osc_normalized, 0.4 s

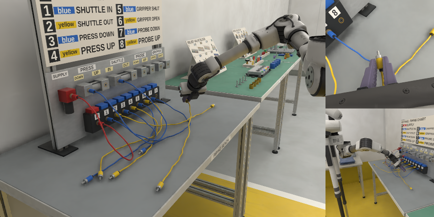R 798 -226 95, 53 -47 -71, -66 -75 0, 14. Base. Camera 231 880 488, 50 -80 -33, -85 -53 -3

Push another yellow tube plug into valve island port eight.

[0.368, -0.122, -0.017, -0.003, 0.004, 0.426, 1.00, 0.000, 0.000, 0.000]
